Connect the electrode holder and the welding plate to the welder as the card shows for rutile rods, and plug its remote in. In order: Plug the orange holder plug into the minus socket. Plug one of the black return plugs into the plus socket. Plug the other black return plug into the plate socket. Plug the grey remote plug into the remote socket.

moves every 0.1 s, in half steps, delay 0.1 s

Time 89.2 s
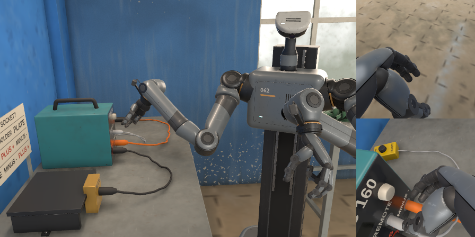C519 R439622607440566455481543588044t517517624i526577624m506577624r487541566e527628551 L576610437444581480432469566054t517489624i527418625m506418625r487460567e660613479

R512430519514478492500
R511418493514482487500e443458511
R513414470515484486500e455432478
R514420460513488486500e472420456
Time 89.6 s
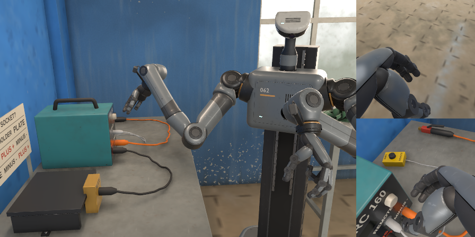C519 R442605608454576454468534588044t517517624i526577624m506577624r487541566e513619554 L576610437444581480432469566054t517489624i527418625m506418625r487460567e660613479

R514434460511492490500e491426453
R509454468507496495500e502448464
R505474480504498498500e506470478
R501488491e502482489
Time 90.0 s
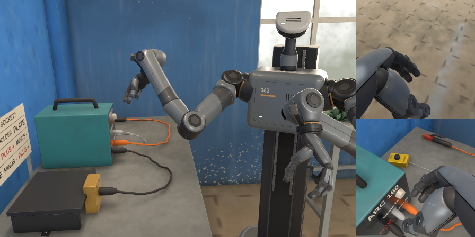C519 R445594601459580457466531589044t517517624i526577624m506577624r487541566e512607546 L576610437444581480432469566054t517489624i527418625m506418625r487460567e660613479

R499498497
hold
hold
R510496506502500501500
R523494511505502503500e511496490
